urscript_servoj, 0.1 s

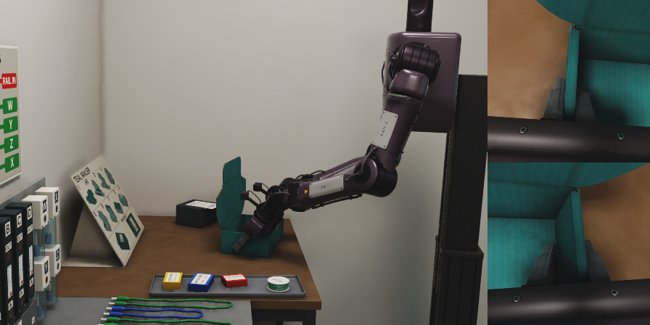R joints 5 3 -31 70 43 -43 -8, 529 -186 27, 56 -33 -76, -8 -93 35, 32. L joints 14 9 -47 69 13 -44 34, 547 42 29, 60 -5 -80, -8 -100 0, 9. Torso joints 939. Base. Camera 204 1823 589, 18 -97 -16, -98 -19 3
servoj([0.0844, 0.0481, -0.5451, 1.2147, 0.7547, -0.7440, -0.1359]) # right
rq_move(181) # right
servoj([0.2393, 0.1544, -0.8281, 1.2088, 0.2273, -0.7688, 0.5896]) # left
rq_move(233) # left
set_torso([0.939])
set_base([0.000, 0.000, 0.0000])

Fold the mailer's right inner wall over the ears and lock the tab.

servoj([0.0781, 0.0518, -0.5404, 1.1969, 0.7290, -0.7051, -0.1117]) # right
rq_move(190) # right
servoj([0.2387, 0.1505, -0.8406, 1.1767, 0.2353, -0.7330, 0.5920]) # left
rq_move(240) # left
set_torso([0.937])
set_base([0.000, 0.000, -0.0002])
